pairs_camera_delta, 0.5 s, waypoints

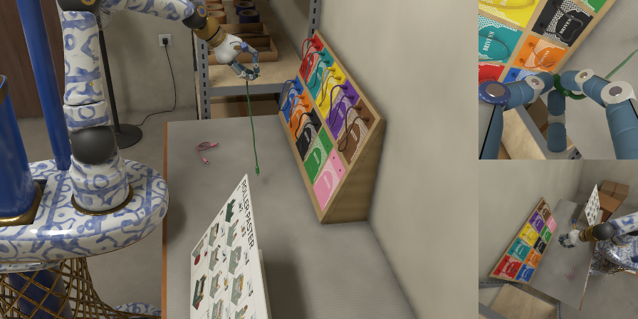R 39 -261 1449, 64 53 55, -73 64 24, 9, tips 0 -14 147, 12 4 147, -11 4 146. Base. Camera 963, -1 -82 -57

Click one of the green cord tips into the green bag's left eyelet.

position x=+1 y=+7 z=-24 rotation rx=-0.2 ry=+3.0 rz=+0.9 grip=-9 thumb thumb_x=+0 thumb_y=+0 thumb_z=+0 index index_x=-9 index_y=-1 index_z=-4 middle middle_x=+9 middle_y=-2 middle_z=-4 | base forward=+0 left=-3 turn_left=+0.2
